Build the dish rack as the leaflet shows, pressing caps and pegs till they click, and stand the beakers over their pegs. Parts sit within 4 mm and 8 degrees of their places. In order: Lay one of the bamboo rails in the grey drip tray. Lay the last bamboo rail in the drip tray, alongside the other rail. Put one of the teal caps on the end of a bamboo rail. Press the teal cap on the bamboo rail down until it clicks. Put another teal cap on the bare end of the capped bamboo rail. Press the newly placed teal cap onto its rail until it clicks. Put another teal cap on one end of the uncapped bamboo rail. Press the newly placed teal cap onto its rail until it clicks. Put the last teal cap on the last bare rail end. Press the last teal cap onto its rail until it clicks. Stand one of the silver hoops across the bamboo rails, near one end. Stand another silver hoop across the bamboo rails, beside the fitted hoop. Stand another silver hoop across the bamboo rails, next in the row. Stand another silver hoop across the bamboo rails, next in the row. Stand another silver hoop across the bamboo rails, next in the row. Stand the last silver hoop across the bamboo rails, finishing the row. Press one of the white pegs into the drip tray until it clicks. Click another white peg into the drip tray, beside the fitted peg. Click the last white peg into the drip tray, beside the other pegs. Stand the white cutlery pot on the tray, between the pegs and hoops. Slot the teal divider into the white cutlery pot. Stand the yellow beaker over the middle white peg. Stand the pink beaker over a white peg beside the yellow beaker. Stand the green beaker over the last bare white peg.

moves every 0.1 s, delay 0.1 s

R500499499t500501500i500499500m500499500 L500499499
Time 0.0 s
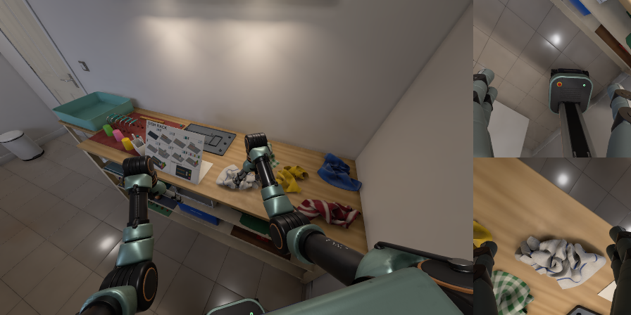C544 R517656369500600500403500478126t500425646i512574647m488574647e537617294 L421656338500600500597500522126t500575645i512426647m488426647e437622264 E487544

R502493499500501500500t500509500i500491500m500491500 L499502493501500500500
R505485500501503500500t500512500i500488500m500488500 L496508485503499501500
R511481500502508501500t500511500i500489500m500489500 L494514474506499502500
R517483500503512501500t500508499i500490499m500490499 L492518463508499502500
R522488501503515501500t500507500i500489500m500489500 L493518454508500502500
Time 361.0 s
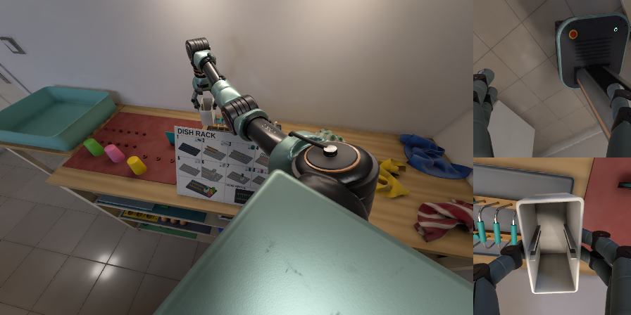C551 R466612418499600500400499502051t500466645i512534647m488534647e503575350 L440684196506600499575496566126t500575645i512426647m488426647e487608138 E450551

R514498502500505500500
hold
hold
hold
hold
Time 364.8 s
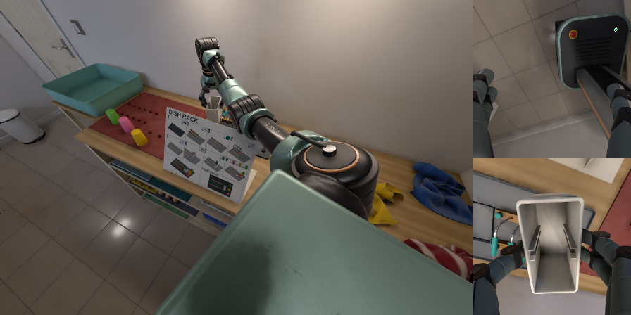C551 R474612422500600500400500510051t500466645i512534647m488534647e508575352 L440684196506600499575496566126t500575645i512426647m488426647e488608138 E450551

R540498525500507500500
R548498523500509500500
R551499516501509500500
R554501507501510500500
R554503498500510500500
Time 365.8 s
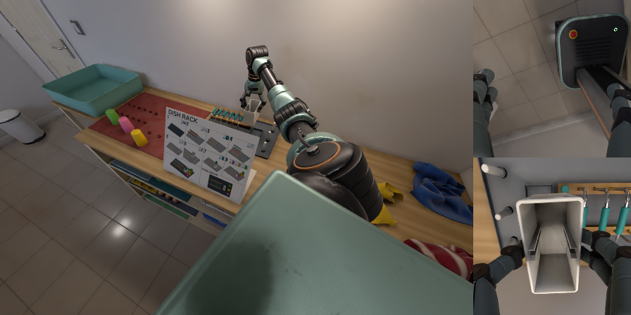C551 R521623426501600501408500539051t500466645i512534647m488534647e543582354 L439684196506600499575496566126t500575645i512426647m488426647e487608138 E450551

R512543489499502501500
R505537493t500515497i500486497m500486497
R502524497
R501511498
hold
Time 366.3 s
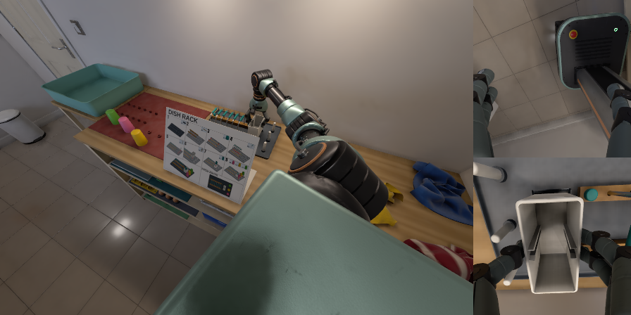C551 R526641422500600500409500541051t500466645i512534647m488534647e554589348 L439684196506600499575496566126t500575645i512426647m488426647e487608138 E450551

hold
R500498499
hold
hold
R500502499
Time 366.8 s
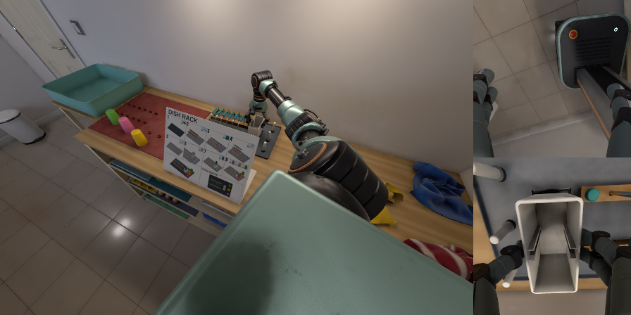C551 R526642422500600500409500541051t500466645i512534647m488534647e554589348 L439684196506600499575496566126t500575645i512426647m488426647e487608138 E450551

R499506499
R499508499
R499507499
R500507498
R501506498
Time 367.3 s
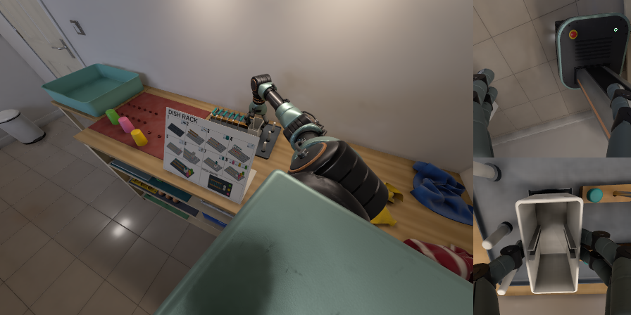C551 R525646422500600500409500541051t500466645i512534647m488534647e553590348 L439684196506600499575496566126t500575645i512426647m488426647e487608138 E450551

R500504498
R500500499
R500499499
hold
Rt500512498i500490498m500490498
Rt500504500i500497500m500497500
Rt500499500i500501500m500501500
Rt500498500i500502500m500502500
Rt500497500i500503500m500503500
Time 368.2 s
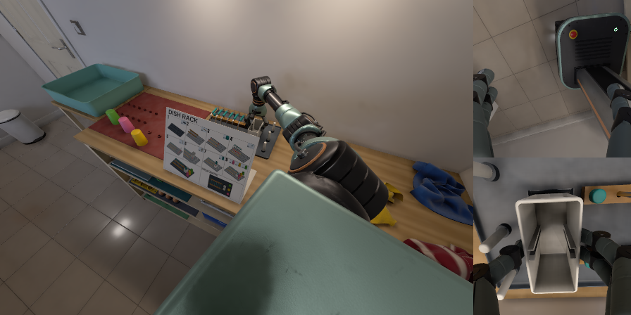C551 R526647423500600500409500541053t500464646i512535647m488535647e552591348 L439684196506600499575496566126t500575645i512426647m488426647e487608139 E450551

Rt500496500i500504500m500504500
Rt500493500i500506500m500506500
Rt500495500
hold
hold
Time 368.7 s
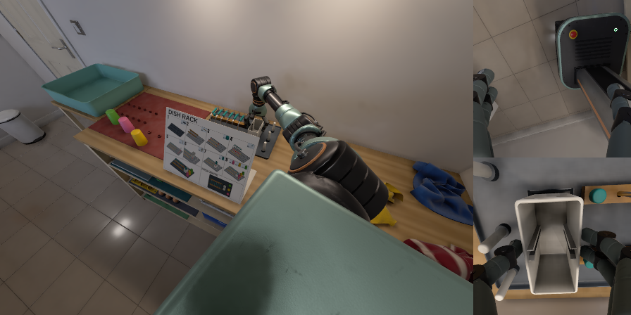C551 R526648423500600500409500541066t500458646i512541647m488541647e552591348 L439684196506600499575496566126t500575645i512426647m488426647e487608139 E450551

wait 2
R500490499
R500481498
R500477498
R500480498
R500487499
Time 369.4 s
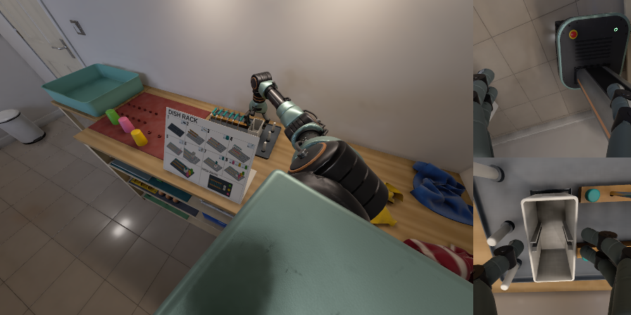C551 R526643422500600500409500541067t500457646i512541647m488541647e554589348 L439684196506600499575496566126t500575645i512426647m488426647e487608138 E450551

hold
R500498499
hold
R500497499t500504500i500496500m500496500
R500489497500498500500t500512500i500488500m500488500
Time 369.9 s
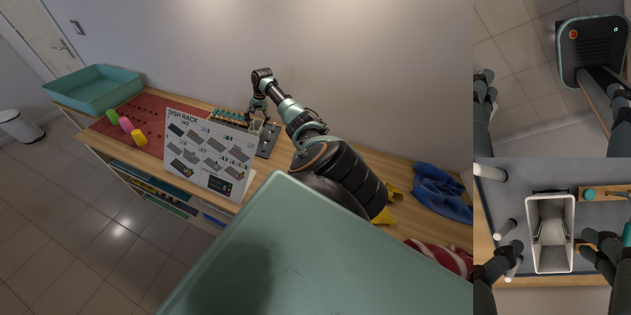C551 R526639422500600500409500541067t500458646i512541647m488541647e554588349 L439684196506600499575496566126t500575645i512426647m488426647e487608138 E450551

R499480495500496500500
R497477492500491499500t500512500i500488500m500488500
R495479489500486500500t500513500i500488500m500488500
R495484487500483500500t500512500i500488500m500488500
R495487487500482500500t500505499i500496499m500496499
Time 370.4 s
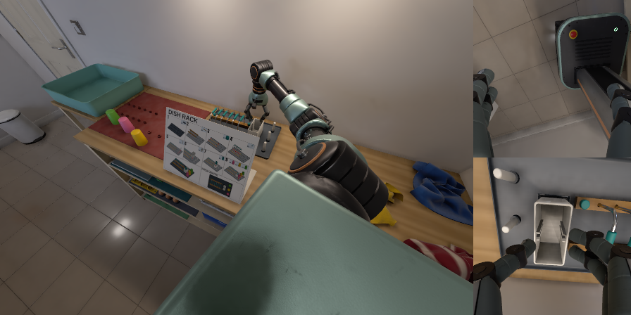C551 R524630419500600500403500526034t500474646i512526647m488526647e557586349 L439684196506600499575496566126t500575645i512426647m488426647e487608139 E450551

R494491486500482500500t500503500i500497500m500497500
R494494486500482500500t500504499i500497499m500498499
R494496486500482500500t500510497i500493498m500493498
R494496486500481500500t500502500i500499500m500499500
R494497486499481500500t500506498i500496499m500495499
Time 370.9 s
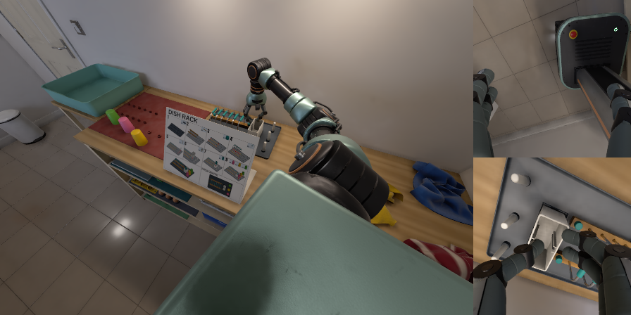C551 R521627413501600501400501493017t500484644i512518645m488518645e563584347 L439684196506600499575496566126t500575645i512426647m488426647e487608139 E450551

R494498486499481500500t500496501i500501501m500500501
R495498487500482501500t500497501i500500501m500500501
R495499486500482501500
R494499486500482500500
R494498486500482500500
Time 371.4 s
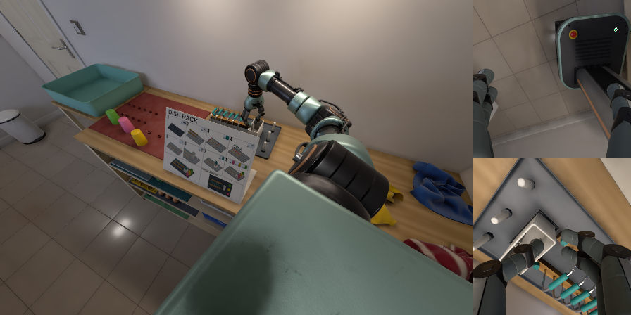C551 R518626406500600500409500459019t500482645i512518647m488518647e568582346 L439684196506600499575496566126t500575645i512426647m488426647e487608139 E450551

R494498486500481500500
R494499487500481500500
R494499487500482500500
R495499488499484500500
R496498490499487500500
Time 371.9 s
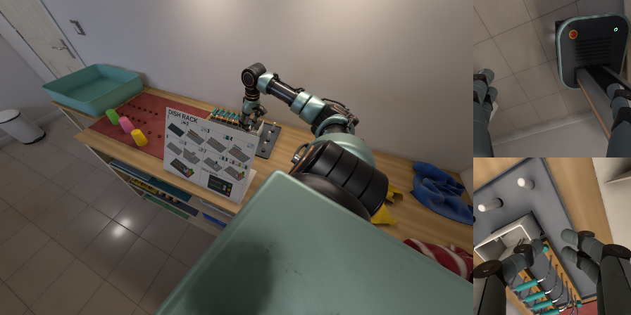C551 R515626400500600501427501431020t500481645i512518647m488518647e571579345 L439684196506600499575496566126t500575645i512426647m488426647e487608139 E450551

R497499493500491500500
R499499496
hold
hold
hold
B504500502
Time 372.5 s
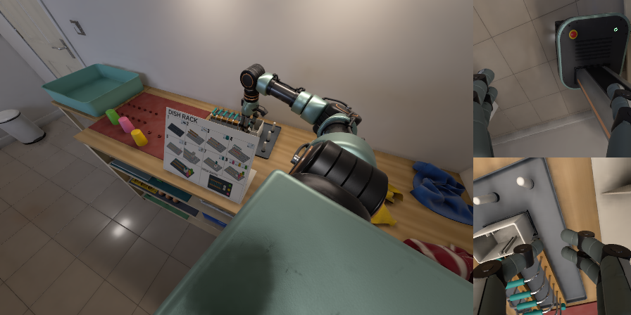C551 R514626397500600500435500424020t500481645i512518647m488518647e573578345 L439684196506600499575496566126t500575645i512426647m488426647e487608139 E450551

B515499508
B531499516
B544498522
B553498527
B557498529
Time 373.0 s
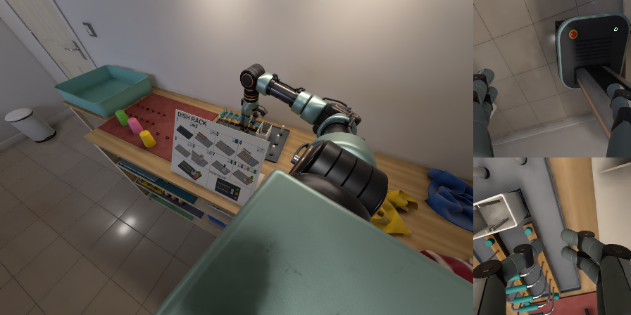C551 R513626398500600501435500424020t500481645i512518647m488518647e570579347 L438684197506600500575496566126t500575645i512426647m488426647e485608140 E450551

B552499527
B544499522
B529499515
B513499507
B509499506
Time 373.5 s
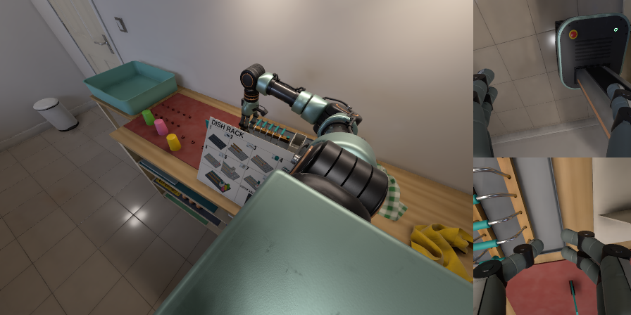C551 R515627397501600500435500424020t500481645i512518647m488518647e575578343 L441684195507600499575496566126t500575645i512426647m488426647e489608137 E450551

B519497510
B535494518
B549491524
B556490528
B556491528
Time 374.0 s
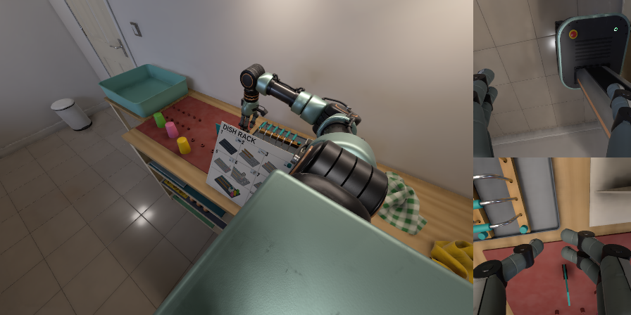C550 R513626398500600501435500424020t500481645i512518647m488518647e570579347 L438684198506600500575496566126t500575645i512426647m488426647e485609141 E450551

B549492525
B538494519
B521496511
hold
hold
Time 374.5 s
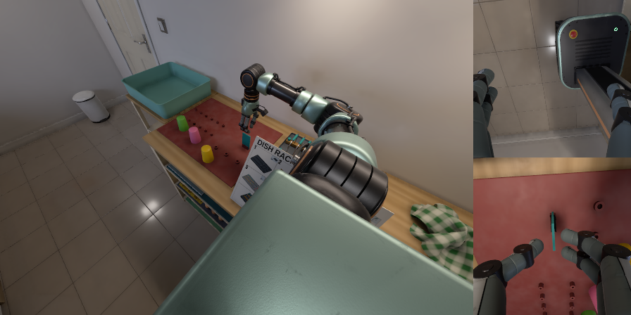C551 R515627397501600500435500424020t500481645i512518647m488518647e575577343 L441684195507600499575496566126t500575645i512426647m488426647e489607136 E450551

hold
hold
hold
hold
hold
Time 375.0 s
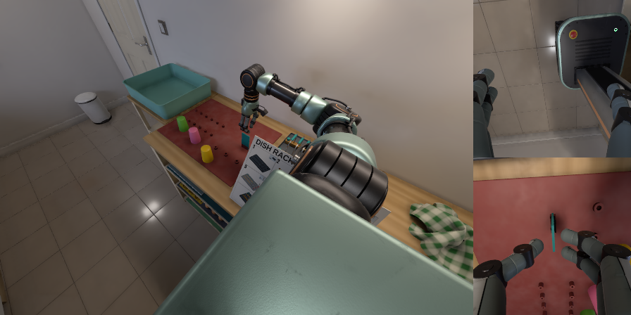C551 R514626398500600500435500424020t500481645i512518647m488518647e572578345 L439684196506600500575496566126t500575645i512426647m488426647e487608139 E450551

hold
hold
hold
R496508502
R493518505
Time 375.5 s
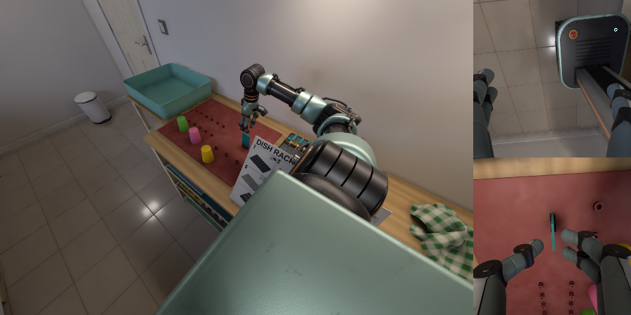C551 R514626398500600500435500424020t500481645i512518647m488518647e572578345 L439684196506600499575496566126t500575645i512426647m488426647e487608139 E450551

R493524504500499500500
R496524502
R499519500
R501513499
R501506498
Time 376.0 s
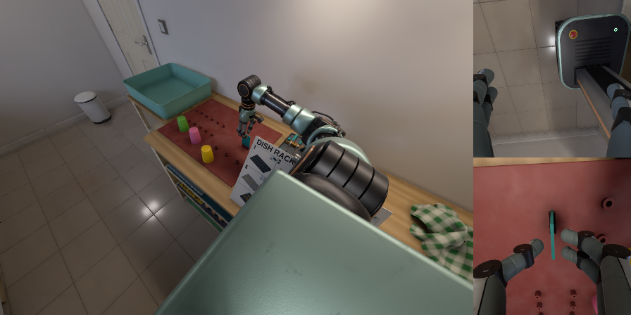C551 R512638399500600500436500423020t500481645i512518647m488518647e566589343 L440684196506600499575496566126t500575645i512426647m488426647e487608138 E450551

hold
hold
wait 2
Rt500504500i500496500m500496500
Ri500495500m500495500
Rt500505500i500495500m500495500
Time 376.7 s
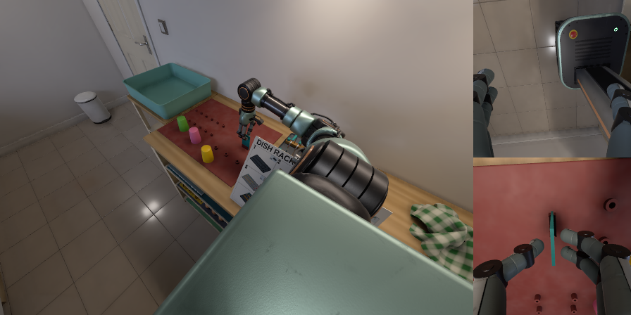C551 R512640399500600500436500423019t500482645i512518647m488518647e566590342 L439684196506600499575496566126t500575645i512426647m488426647e487608139 E450551

Rt500505500i500495500m500495500
Rt500505500i500495500m500495500
Rt500505500i500495500m500495500
Rt500505500i500494500m500495500
Rt500505500i500494500m500494500
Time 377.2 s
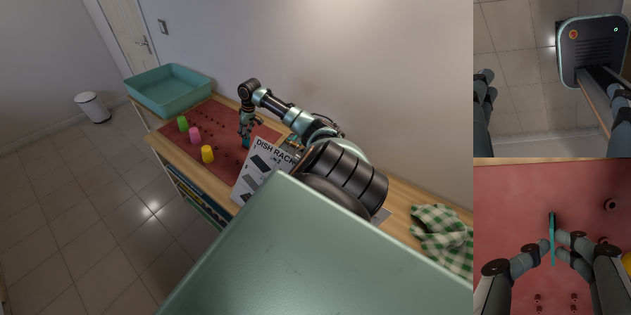C551 R512640399500600500436500423003t500490645i512510647m488510647e566590342 L439684196506600499575496566126t500575645i512426647m488426647e487608139 E450551

Rt500501499i500499499m500499499
Rt500505498i500496498m500496498
Rt500509495i500494496m500494496
Rt500511494i500492496m500492496
Rt500510495
Ri500491497m500492497
Rt500510496
hold
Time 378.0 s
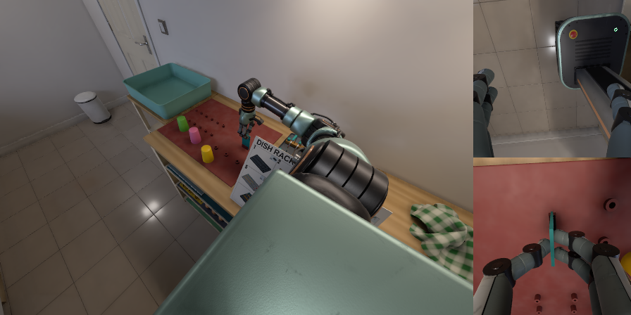C551 R512640399500600500436500423000t500492645i512508646m488508646e566590342 L439684196506600499575496566126t500575645i512426647m488426647e487608139 E450551

hold
R500491499
R500483499
R500478499
R500477498
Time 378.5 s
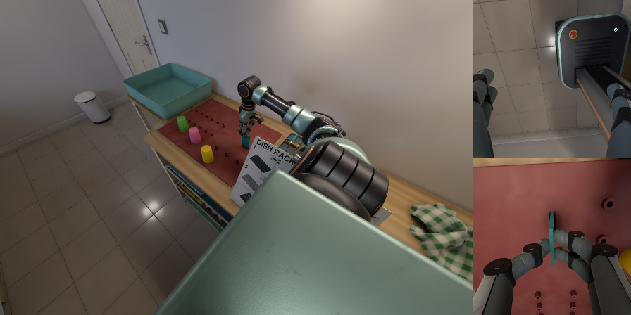C551 R512636399500600500436500423000t500491645i512508647m488508646e567588343 L439684196506600499575496566126t500575645i512426647m488426647e487608139 E450551

R500469499
R500462499
R500455499501500500500
R500450498502500500500
R500457498502500500500
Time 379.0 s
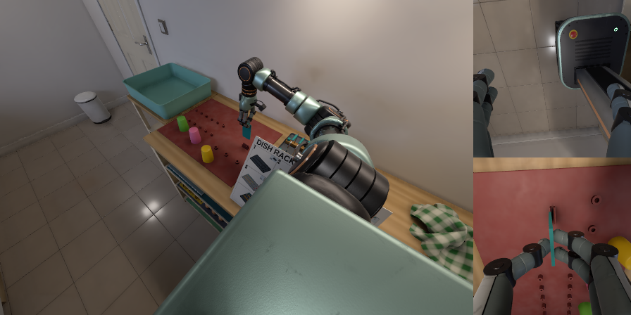C551 R512619399500600501436501423000t500491645i512508647m488508646e568581346 L439684196506600499575496566126t500575645i512426647m488426647e487608138 E450551

R500468498502500501500
R500484498503500501500
R500493499504500501500
hold
R500499498501500500500
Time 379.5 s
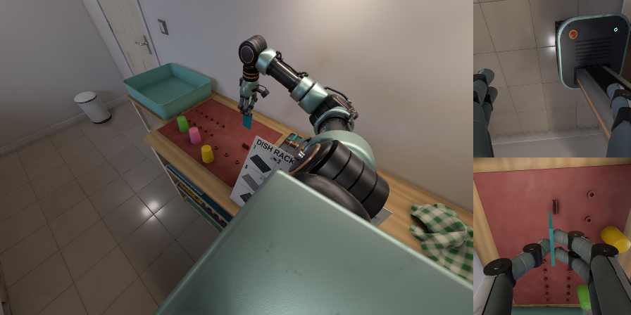C551 R512606399499600506436504423000t500491645i512508647m488508646e570573348 L439684196506600499575496566126t500575645i512426647m488426647e487608139 E450551

hold
R500499499
B499500499
B493503491
B482507477
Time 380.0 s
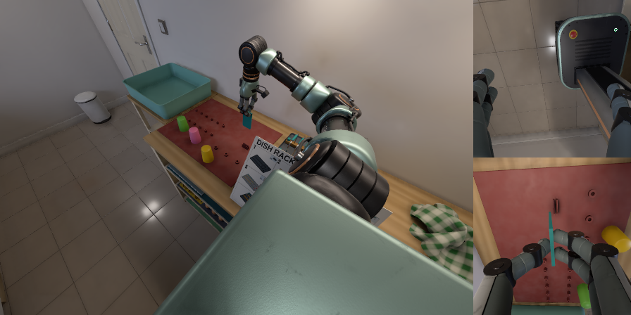C551 R512606399499600507436505423000t500491645i512508647m488508646e571573348 L440684196506600499575496566126t500575645i512426647m488426647e487608138 E450551

B469512460
B459517447
B451520437
B447522432
B446523429
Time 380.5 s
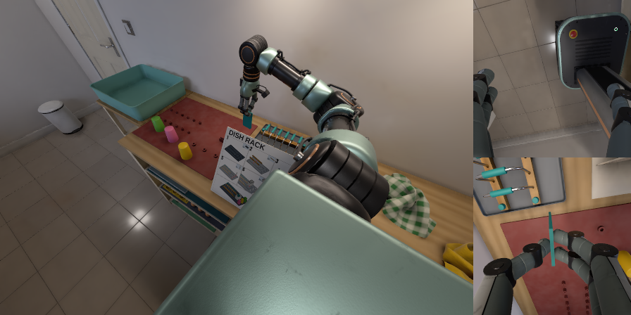C551 R512605399499600507436505423000t500491645i512508647m488508646e571571347 L440684195506600499575496566126t500575645i512426647m488426647e487607137 E450551

B452521435
B457519441
B467514456
B478509471
B491503488
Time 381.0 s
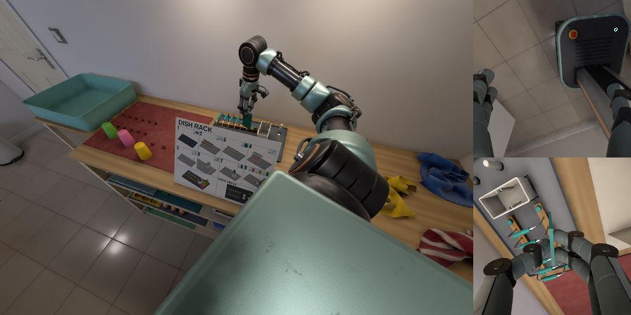C551 R511605400498600507436504423000t500491645i512508647m488508646e570573349 L439684197506600500575496566126t500575645i512426647m488426647e486608140 E450551

hold
hold
hold
hold
hold
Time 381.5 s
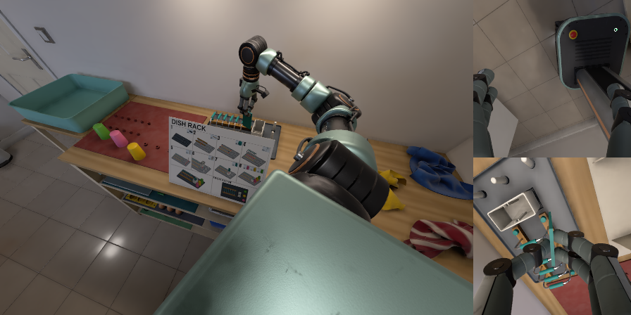C551 R512606399499600507436504423000t500491645i512508647m488508646e571573347 L440684196506600499575496566126t500575645i512426647m488426647e488608138 E450551

hold
hold
hold
R504499505499497500500
R509499510498494500500
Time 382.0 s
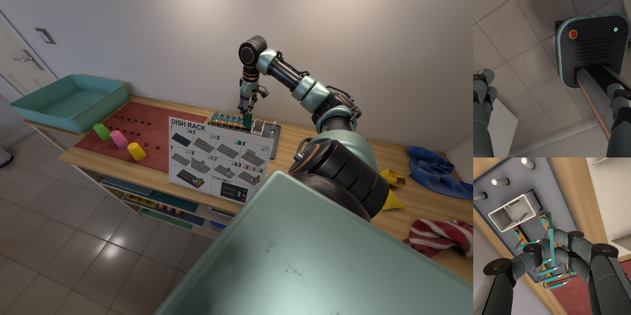C551 R512606399499600507436505423000t500491645i512508647m488508646e571573348 L439684196506600499575496566126t500575645i512426647m488426647e487608139 E450551

R515498517498490500500
R519499523498486499500
R522500526500484499500
R522501527502484499500
R521504525501486499500
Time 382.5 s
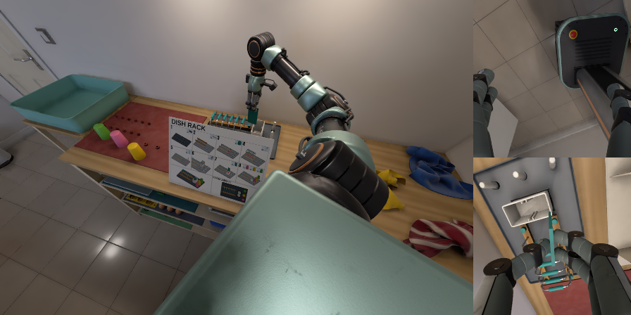C551 R520606410498600503453502412000t500492645i512508647m488508646e567574349 L439684196506600499575496566126t500575645i512426647m488426647e487608139 E450551

R517509521497489500500
R513513515494492500500
R507516509492494499500
R503518504
R500516500498499499500
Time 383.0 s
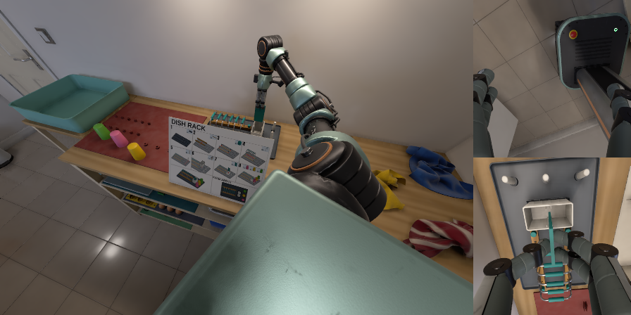C551 R528612420498600495470495405000t500492645i512508647m488508646e557578352 L439684196506600499575496566126t500575645i512426647m488426647e487608138 E450551

R501509498
hold
hold
hold
R500501499502500499500
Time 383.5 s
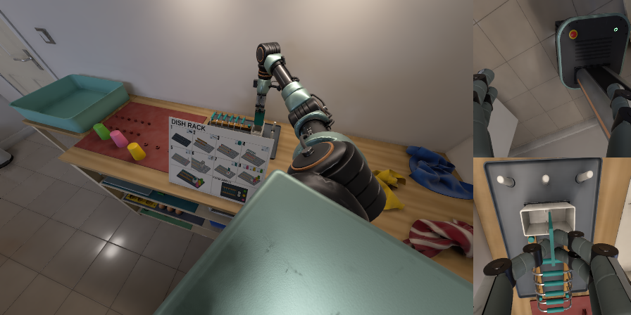C551 R529617420499600493471493404000t500492645i512508647m488508646e555579352 L439684196506600499575496566126t500575645i512426647m488426647e487608139 E450551

R500503498503500499500
R500505498502500499500
R500506498
R499507499
R499508499
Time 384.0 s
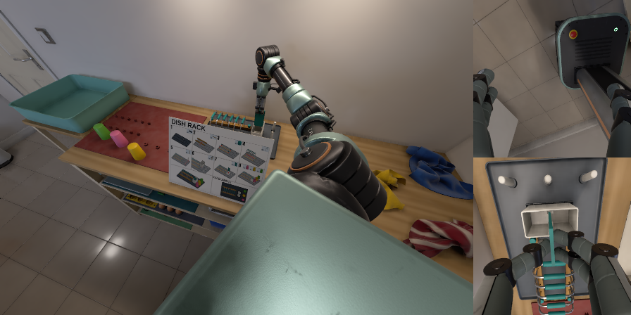C551 R529619420500600496471496404000t500492645i512508647m488508646e557581351 L439684196506600499575496566126t500575645i512426647m488426647e487608139 E450551

R500508499
R501509498
R501508498
R500507499
R500504499
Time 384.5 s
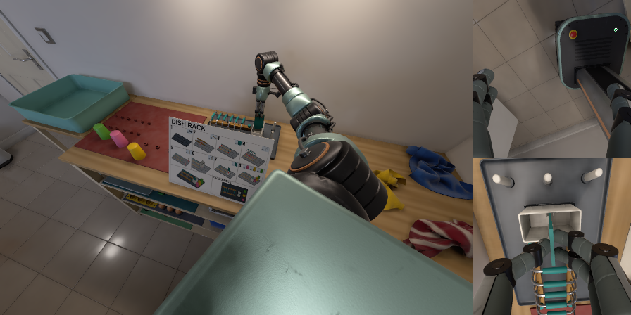C551 R529624420500600496471496404000t500492645i512508647m488508646e557582350 L439684196506600499575496566126t500575645i512426647m488426647e487608139 E450551

hold
hold
hold
R500506498
R500513498i500491495m500493497
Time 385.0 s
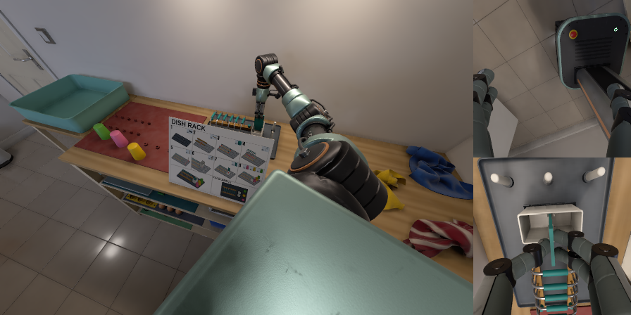C551 R529626420500600496471496404000t500492645i512508647m488508646e557583350 L439684196506600499575496566126t500575645i512426647m488426647e487608139 E450551

R500518499
R500518499
R499518498
R500516498
R500512499
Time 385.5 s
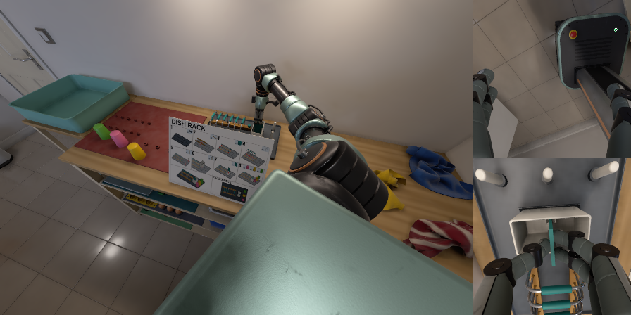C551 R529636420500600495471496404000t500492645i512508646m488508646e556586349 L439684196506600499575496566126t500575645i512426647m488426647e487608138 E450551

R500509499
hold
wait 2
Rt500508496i500493497m500495498
Rt500503499i500498499m500498499
Rt500499500i500501500m500501500
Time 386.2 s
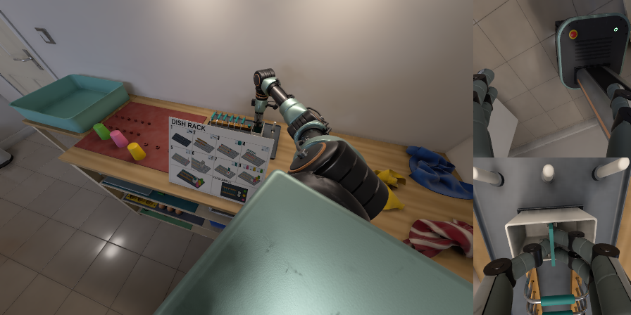C551 R529640420500600496471496404000t500492645i512508646m488508646e556587348 L439684196506600499575496566126t500575645i512426647m488426647e487608139 E450551

R500499498t500498500i500502500m500502500
Rt500496500i500503500m500503500
Rt500496500i500504500m500504500
Rt500494500i500506500m500506500
hold
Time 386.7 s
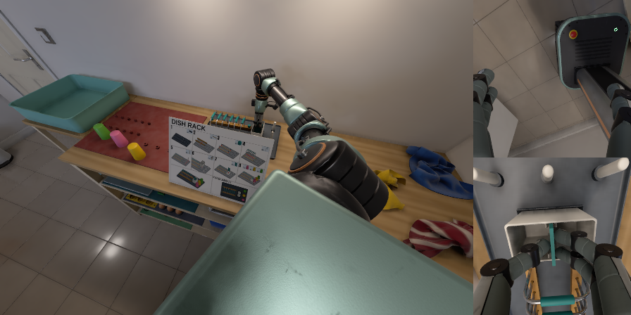C551 R529640420500600496471496404006t500488645i512511646m488511647e556587348 L439684196506600499575496566126t500575645i512426647m488426647e487608139 E450551

Rm500503500
hold
Rt500499500
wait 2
R500488499t500491500i500508500m500509500
R500477499t500483500i500517500m500517500
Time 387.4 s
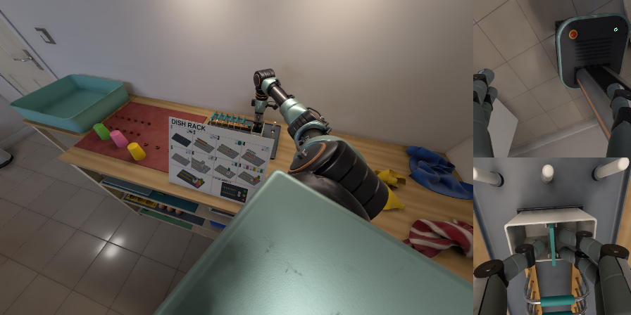C551 R529640420500600496471496404016t500483645i512516646m488516647e556587348 L439684196506600499575496566126t500575645i512426647m488426647e487608139 E450551

R499465502500501500500t500476500i500524500m500524500
R498459506500503500500
R496460516501507500500
R492466524502510499500
R483476527502514499500
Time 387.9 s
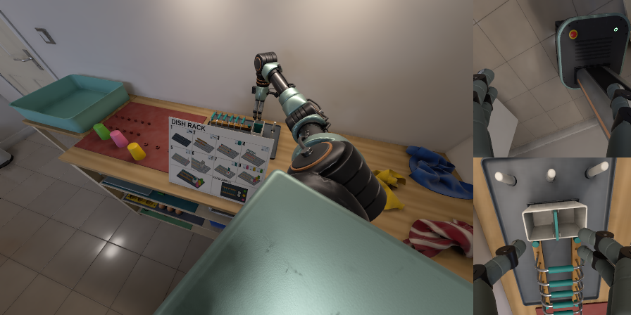C551 R528623424500600496466496406063t500459645i512539647m488539647e551582352 L439684196506600499575496566126t500575645i512426647m488426647e487608139 E450551

R474488525502517499500
R465499518502517499500
R461508509502516499500
R469514503502512499500
R482517500502507500500
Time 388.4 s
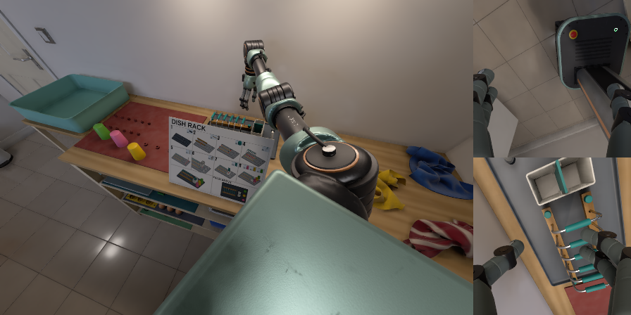C551 R514619435500600498441499419065t500458645i512541646m488540647e528569358 L440684196506600499575496566126t500575645i512426647m488426647e488608138 E450551

R493513499
R498505499501501500500
hold
hold
R500499498
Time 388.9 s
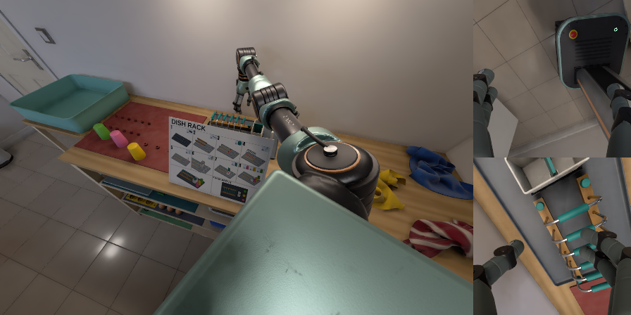C551 R509624436500600500436500423065t500458645i512541646m488540647e524569358 L440684196506600499575496566126t500575645i512426647m488426647e487608138 E450551

B502500506
B507501518
B512501535
B518502550
B522503562
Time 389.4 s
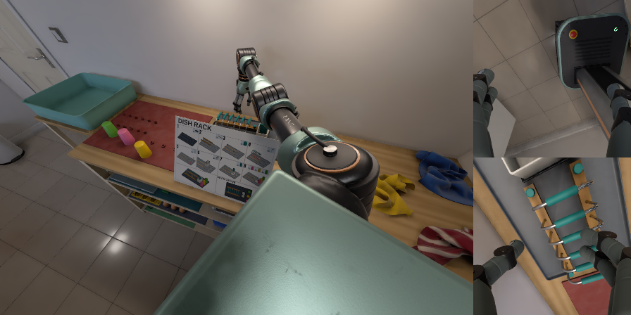C551 R508624436500600500436500423065t500458645i512541646m488540647e523570358 L439684196506600500575496566126t500575645i512426647m488426647e486608139 E450551

B525504568
B524503569
B523503567
B520503559
R503497497 B517502549
